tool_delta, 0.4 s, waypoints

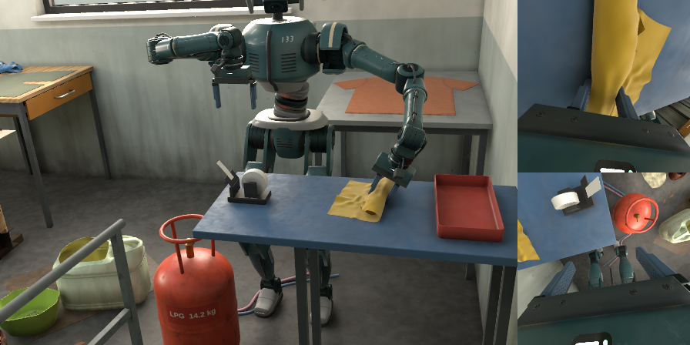R -108 502 1690, 0 100 0, -94 0 33, 110. L 308 743 1468, -37 91 18, -82 -41 40, 42. Base. Camera 769, -3 40 92, 100 7 0

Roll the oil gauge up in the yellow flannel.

R500500500 L500498505519500500490 B500500500
